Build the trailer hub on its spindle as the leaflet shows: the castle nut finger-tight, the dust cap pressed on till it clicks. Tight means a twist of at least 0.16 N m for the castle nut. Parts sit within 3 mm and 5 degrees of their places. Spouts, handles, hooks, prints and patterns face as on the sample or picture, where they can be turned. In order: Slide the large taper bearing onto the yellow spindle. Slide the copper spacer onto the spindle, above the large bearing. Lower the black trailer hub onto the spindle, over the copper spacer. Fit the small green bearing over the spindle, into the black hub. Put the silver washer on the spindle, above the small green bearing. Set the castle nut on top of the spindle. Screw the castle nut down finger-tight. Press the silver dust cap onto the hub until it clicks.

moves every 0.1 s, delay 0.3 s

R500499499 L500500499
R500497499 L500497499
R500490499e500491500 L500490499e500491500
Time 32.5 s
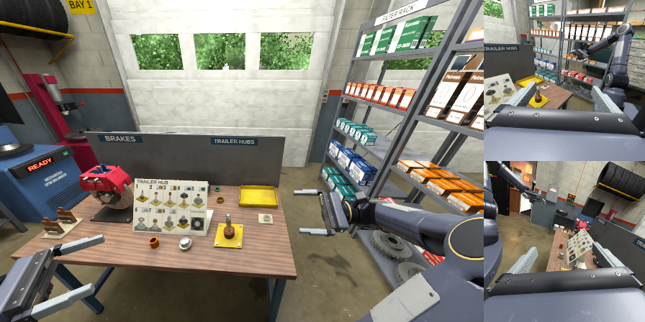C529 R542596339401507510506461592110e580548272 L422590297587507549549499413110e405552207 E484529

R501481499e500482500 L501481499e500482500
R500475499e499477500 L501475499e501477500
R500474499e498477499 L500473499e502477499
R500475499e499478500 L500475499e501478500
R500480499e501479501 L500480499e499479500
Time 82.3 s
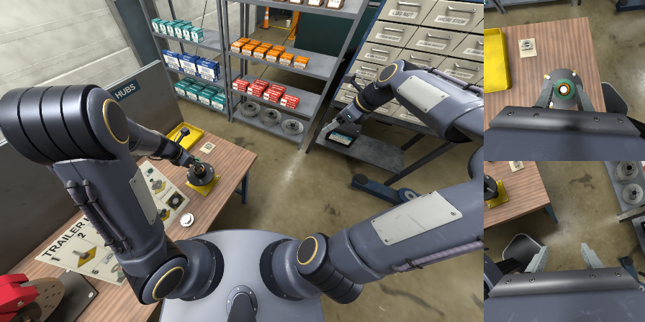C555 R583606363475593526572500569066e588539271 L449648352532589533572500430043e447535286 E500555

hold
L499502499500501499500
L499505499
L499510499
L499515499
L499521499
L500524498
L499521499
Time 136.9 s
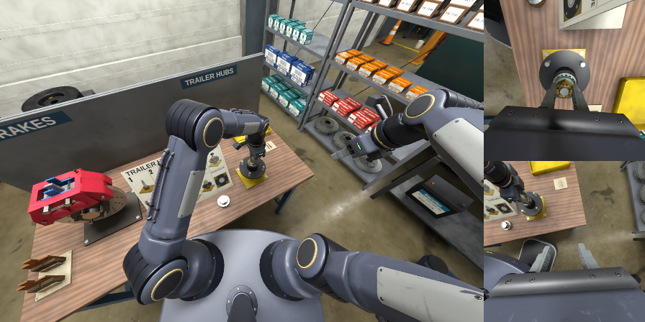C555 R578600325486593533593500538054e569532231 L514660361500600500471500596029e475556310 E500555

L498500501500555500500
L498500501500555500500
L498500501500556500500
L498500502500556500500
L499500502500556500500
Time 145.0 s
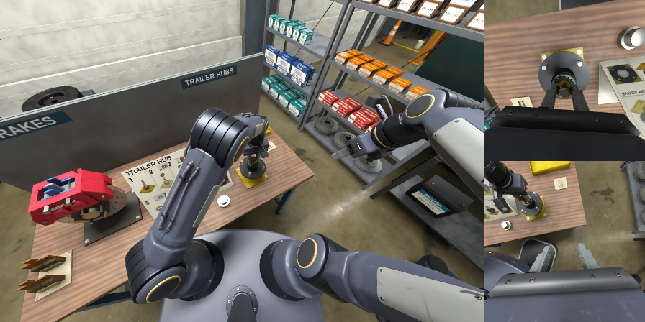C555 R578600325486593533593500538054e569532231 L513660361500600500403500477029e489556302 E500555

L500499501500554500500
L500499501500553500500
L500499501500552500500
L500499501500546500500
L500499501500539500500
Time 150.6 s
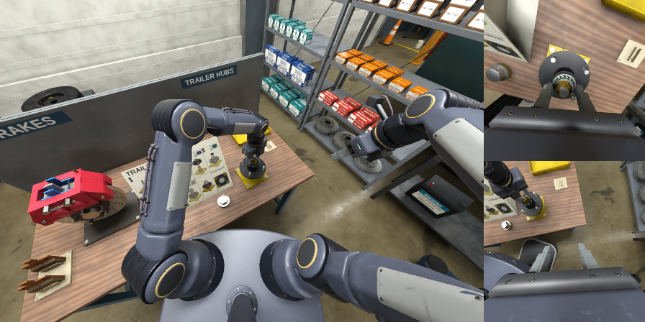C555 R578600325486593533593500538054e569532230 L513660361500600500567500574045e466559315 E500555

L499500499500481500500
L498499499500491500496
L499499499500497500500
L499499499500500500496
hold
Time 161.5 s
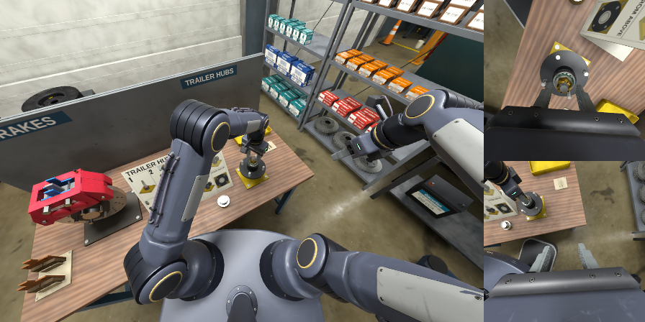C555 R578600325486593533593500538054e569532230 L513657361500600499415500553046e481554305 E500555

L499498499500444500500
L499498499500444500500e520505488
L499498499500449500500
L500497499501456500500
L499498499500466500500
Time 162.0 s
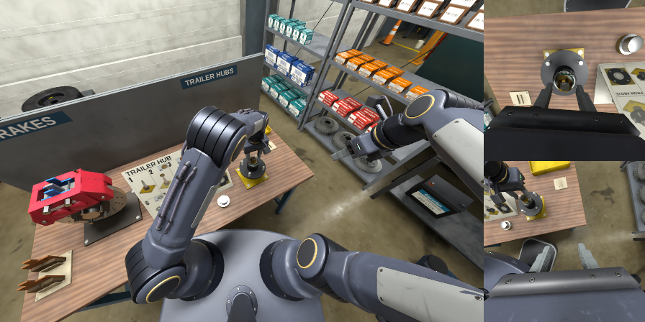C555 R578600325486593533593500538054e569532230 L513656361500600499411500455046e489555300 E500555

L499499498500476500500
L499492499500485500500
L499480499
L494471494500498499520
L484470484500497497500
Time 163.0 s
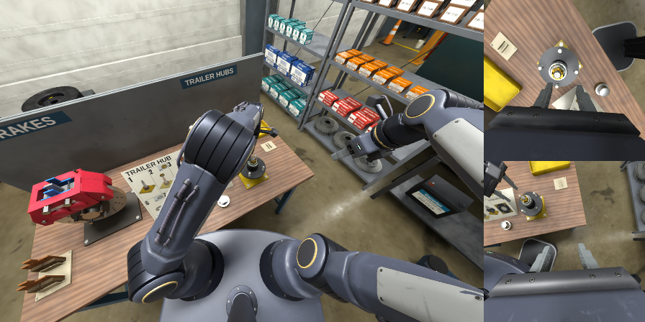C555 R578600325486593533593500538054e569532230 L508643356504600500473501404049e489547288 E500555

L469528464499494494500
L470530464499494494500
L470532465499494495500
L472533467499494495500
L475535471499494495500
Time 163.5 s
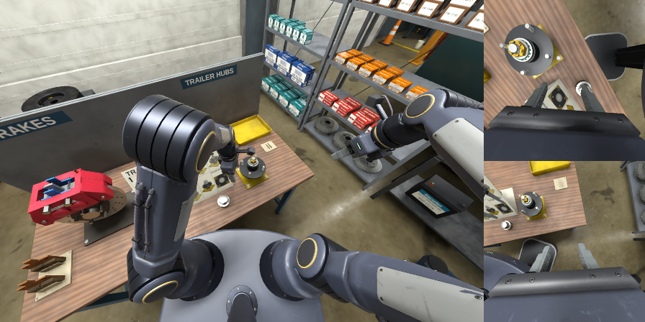C555 R578600325486593533593500538054e569532231 L491654337516599499484501401066e476539285 E500555

L481533478499495496500
L488528486499497497500
L494518493499498498500
L498509496
hold
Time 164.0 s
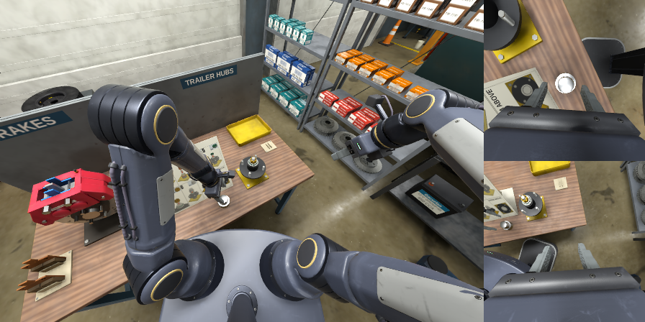C555 R578600325486593533593500538054e569532231 L478672321525597499495500400066e459541297 E500555

L500499499
hold
L501503501
L504509504501500500500
L505513504
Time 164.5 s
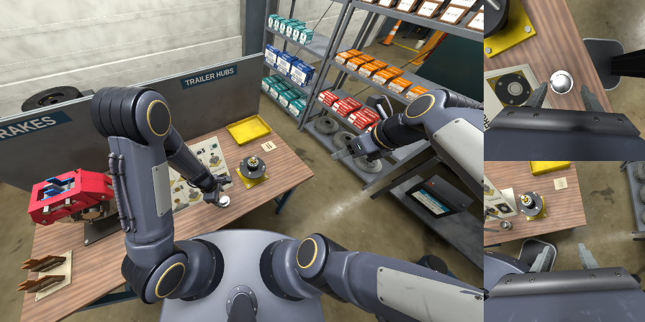C555 R578600325486593533593500538054e569532230 L476677319526596499497500400066e454545303 E500555

L503514502
L501514500
L499513499
L500510499500500500460
L501504499500500500460
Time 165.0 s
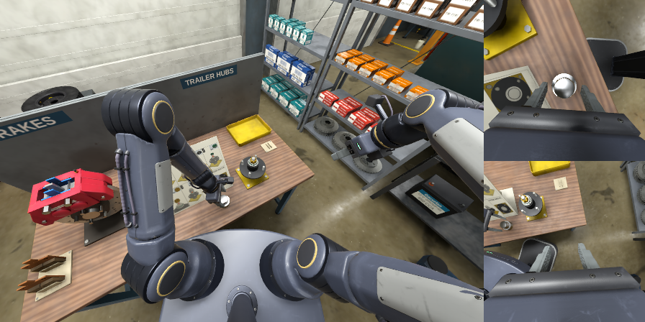C555 R578600325486593533593500538054e569532230 L478682321526596499497500400066e453549308 E500555

L501501499500500500460
L501499499500500499460
L500499499500500499460
L500499499500500500490
L499500499500500500490
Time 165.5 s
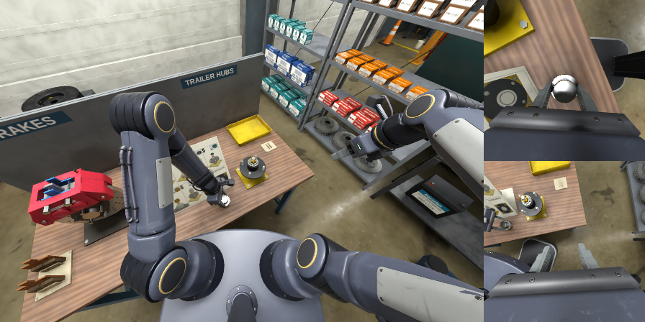C555 R578600325486593533593500538054e569532230 L478686321526597499497500400044e451553312 E500555

L499500499500500500490
hold
hold
hold
hold
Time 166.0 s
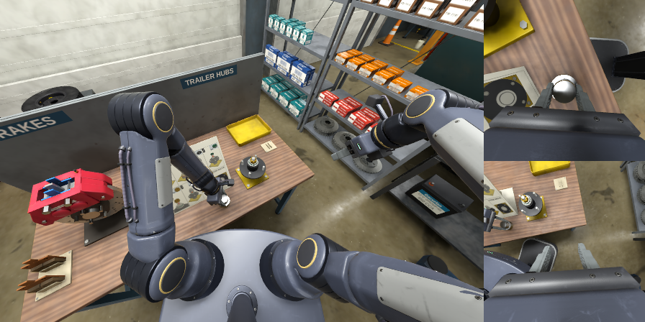C555 R578600325486593533593500538054e569532230 L478686321527596499497500400043e450553312 E500555

hold
hold
L501500499
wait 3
L501487499
L502474500
L507461505501499500500e532469459
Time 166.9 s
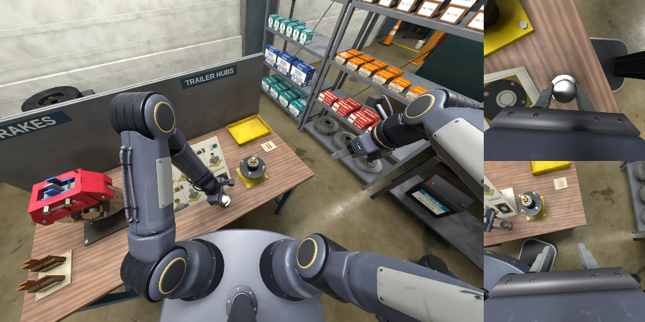C555 R578600325486593533593500538054e569532231 L479686321526596499497500400043e451553312 E500555

L514455510e537470453
L522452515500498500500e534475452
L525455518e526483460
L527457522500498500500
L529460524500497500500
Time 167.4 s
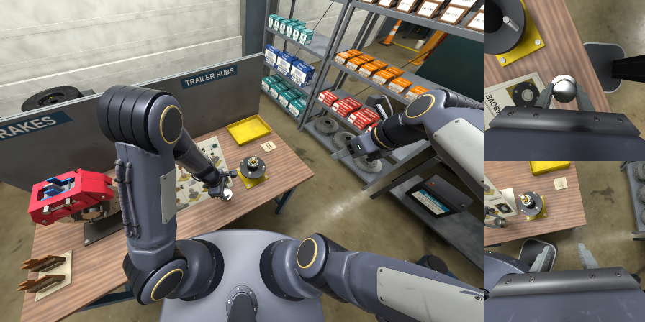C555 R578600325486593533593500538054e569532230 L483669324527596500498501400043e461542297 E500555

L530464527500497500500
L531467531500498500500
L530473536500498500500
L529480540500498500500
L527489542501498500500
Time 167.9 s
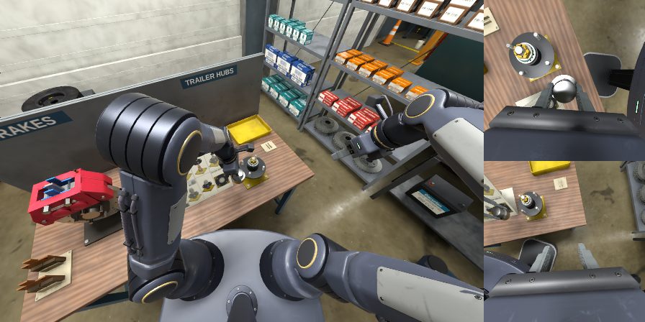C555 R578600325486593533593500538054e569532231 L498648337526596501502500400043e473536282 E500555

L525497541501498499500
L517506531500498499500
L509512518
L504509507
hold
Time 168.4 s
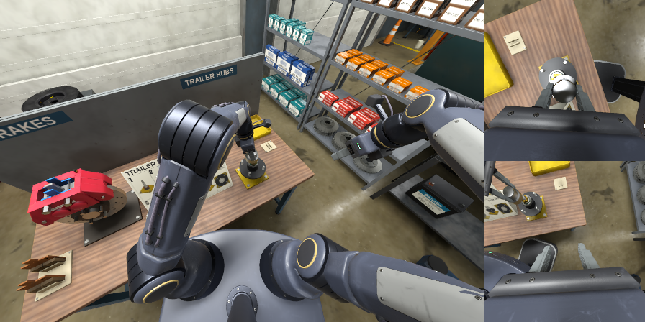C555 R578600325486593533593500538054e569532230 L513642358526597501506500400043e483544289 E500555

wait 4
L498499499
hold
L498499499
hold
hold
L498502499501500499500
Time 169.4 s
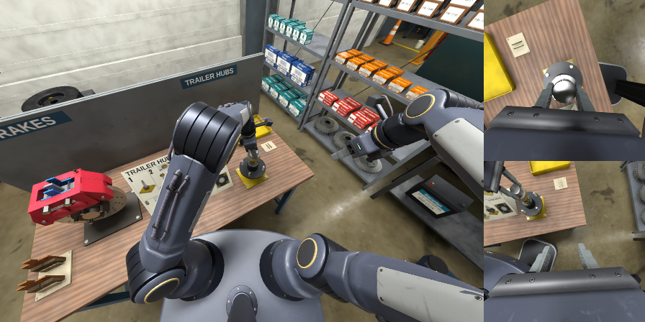C555 R578600325486593533593500538054e569532230 L515645361526596501506500400043e486549294 E500555

L498506499
L498511499
L499514499
L500519499
L500523499
L499520499
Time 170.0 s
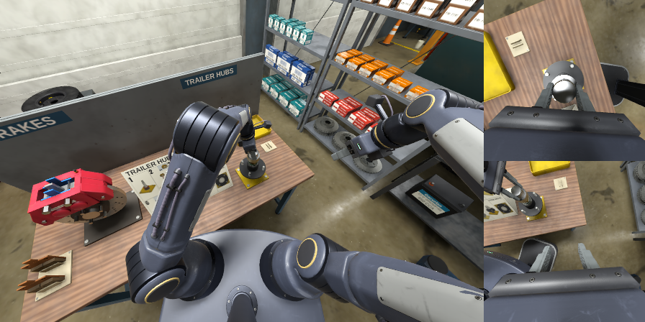C555 R578600325486593533593500538054e569532230 L514648361527596502506500400043e485549295 E500555

L498515499
L499506499
L499501499
hold
hold
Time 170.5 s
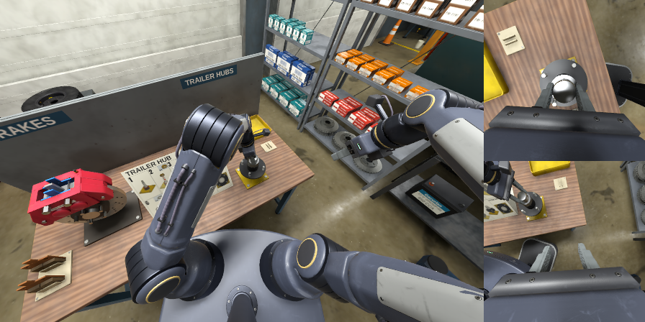C555 R578600325486593533593500538054e569532230 L514658361527596502506500400043e487553299 E500555

L499504499
L499507499
L499510499
L499513499
L499515499
L499518499
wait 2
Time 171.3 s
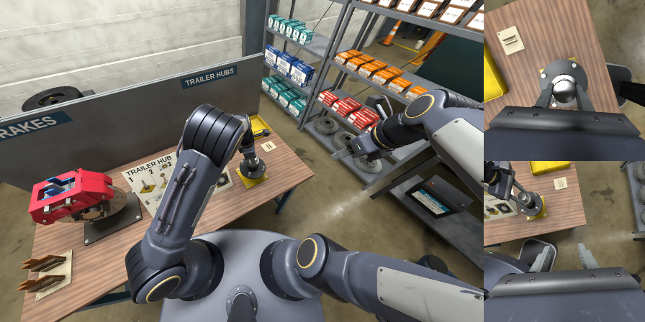C555 R578600325486593533593500538054e569532231 L514658362528596502506500400043e487553300 E500555

L499513499e506505502
L499508499
L499502499
L499498499
L499497499
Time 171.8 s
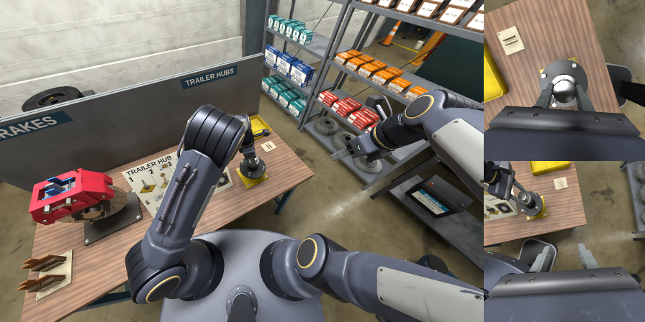C555 R578600325486593533593500538054e569532231 L514658362528596502506501400043e487554300 E500555

hold
hold
hold
L499498499
L499499499501500499517
hold
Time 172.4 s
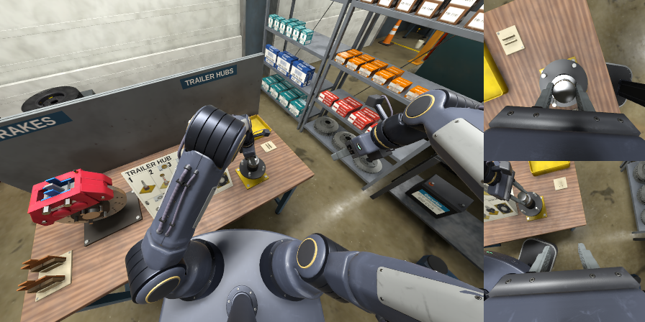C555 R578600325486593533593500538054e569532230 L514658361527596502506500400043e488554299 E500555

hold
L499499499500500500500
hold
hold
L499499499
L496491499
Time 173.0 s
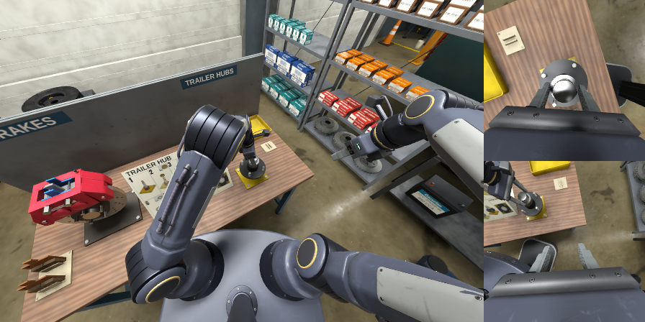C555 R578600325486593533593500538054e569532230 L514658361527596502506500400060e488553299 E500555

L492481499
L487470499500499499500
L482464500500498499500
L474463501500497498500
L468467503500496496500
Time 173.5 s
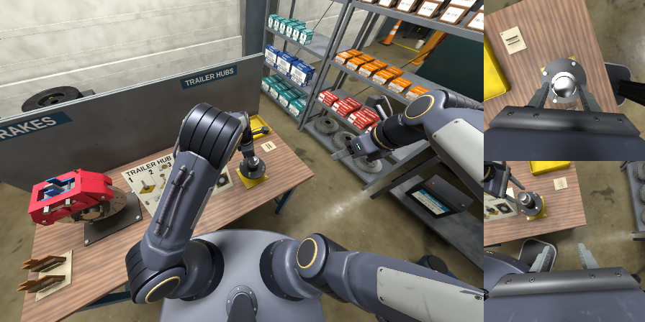C555 R578600325486593533593500538054e569532230 L512653361527596502506500400060e486551298 E500555

L466473504500496496500
L467477504500496496500
L473483502500497497500
L480489501500498498500
L490495500500499499500
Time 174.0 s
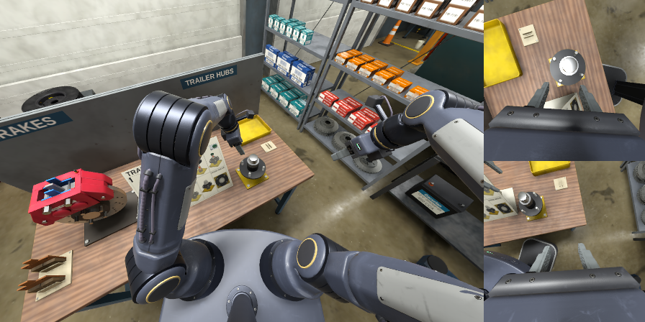C555 R578600325486593533593500538054e569532230 L498636363532595504513500401060e475542293 E500555

L496498499
hold
hold
hold
hold
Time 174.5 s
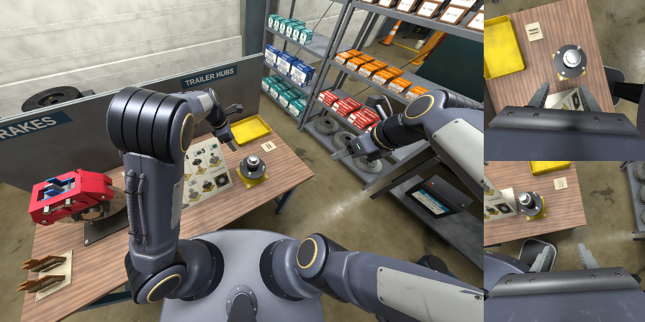C555 R578600325486593533593500538054e569532230 L491632364535594505515500401060e468540292 E500555

hold
L500500499
hold
L500499499
hold
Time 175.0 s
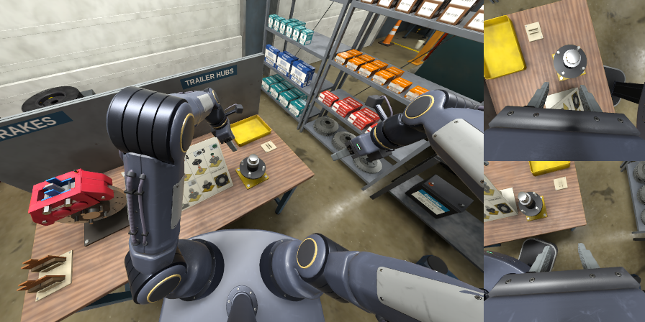C555 R578600325486593533593500538054e569532230 L491632364535594505515500401060e468540292 E500555

hold
hold
hold
hold
hold
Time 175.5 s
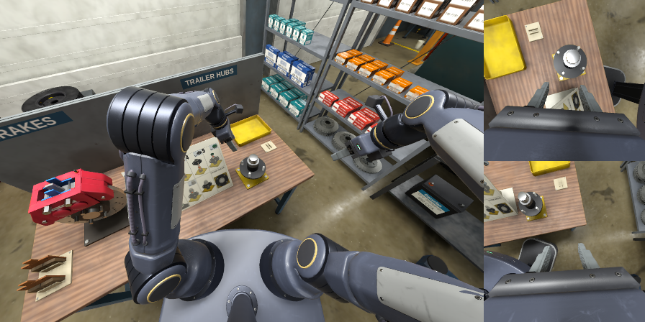C555 R578600325486593533593500538054e569532230 L491632364535594505515500401060e468540292 E500555

done
